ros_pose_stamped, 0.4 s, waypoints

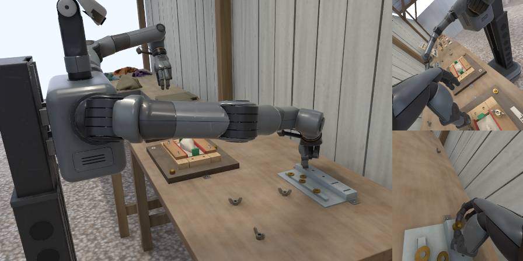R 737 -94 23, 1 0 -100, 69 73 0, 6, tips 18 30 106, 25 61 107, 6 44 67, -13 40 59. L 415 539 243, 1 0 -100, 0 100 0, 71, tips 16 -3 123, 27 -90 125, 6 -90 125, -13 -40 66. Base. Camera 23 -981 542, 32 89 -32, 93 -35 -6
right_pose: {position: {x: 0.7366, y: -0.0940, z: 0.0226}, orientation: {x: 0.369, y: 0.929, z: 0.001, w: 0.004}}
right_gripper: {position: 0.0060}
right_thumb: {thumb_x: 0.0175, thumb_y: 0.0299, thumb_z: 0.1062}
right_index: {index_x: 0.0253, index_y: 0.0607, index_z: 0.1071}
right_middle: {middle_x: 0.0056, middle_y: 0.0440, middle_z: 0.0673}
right_ring: {ring_x: -0.0133, ring_y: 0.0403, ring_z: 0.0594}
left_pose: {position: {x: 0.4150, y: 0.5387, z: 0.2427}, orientation: {x: -0.002, y: 1.000, z: 0.000, w: 0.003}}
left_gripper: {position: 0.0707}
left_thumb: {thumb_x: 0.0165, thumb_y: -0.0030, thumb_z: 0.1234}
left_index: {index_x: 0.0275, index_y: -0.0899, index_z: 0.1251}
left_middle: {middle_x: 0.0056, middle_y: -0.0905, middle_z: 0.1247}
left_ring: {ring_x: -0.0131, ring_y: -0.0399, ring_z: 0.0664}
base: {forward: 0.0000, left: 0.0000, turn_left: 0.000}

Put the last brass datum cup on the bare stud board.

right_pose: {position: {x: 0.7357, y: -0.0911, z: 0.0339}, orientation: {x: 0.369, y: 0.929, z: 0.001, w: 0.003}}
right_gripper: {position: 0.0044}
right_thumb: {thumb_x: 0.0176, thumb_y: 0.0308, thumb_z: 0.1064}
right_index: {index_x: 0.0252, index_y: 0.0590, index_z: 0.1065}
right_middle: {middle_x: 0.0056, middle_y: 0.0450, middle_z: 0.0637}
right_ring: {ring_x: -0.0132, ring_y: 0.0413, ring_z: 0.0571}
left_pose: {position: {x: 0.4160, y: 0.5394, z: 0.2419}, orientation: {x: -0.002, y: 1.000, z: 0.000, w: 0.003}}
left_gripper: {position: 0.0711}
left_thumb: {thumb_x: 0.0164, thumb_y: -0.0030, thumb_z: 0.1234}
left_index: {index_x: 0.0277, index_y: -0.0897, index_z: 0.1251}
left_middle: {middle_x: 0.0056, middle_y: -0.0899, middle_z: 0.1251}
left_ring: {ring_x: -0.0133, ring_y: -0.0403, ring_z: 0.0660}
base: {forward: 0.0000, left: 0.0000, turn_left: 0.001}
